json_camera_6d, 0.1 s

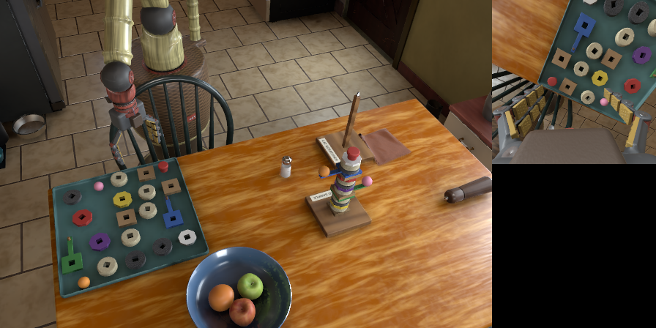R -339 -43 1344, 2 69 72, -65 56 -51, 123. Base. Camera 1130, 1 -68 -73
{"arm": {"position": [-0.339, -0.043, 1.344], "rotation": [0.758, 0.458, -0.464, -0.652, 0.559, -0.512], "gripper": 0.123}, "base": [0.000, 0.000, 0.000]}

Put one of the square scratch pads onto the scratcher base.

{"arm": {"position": [-0.347, -0.019, 1.339], "rotation": [0.849, 0.337, -0.407, -0.525, 0.623, -0.580], "gripper": 0.083}, "base": [0.000, 0.000, 0.000]}
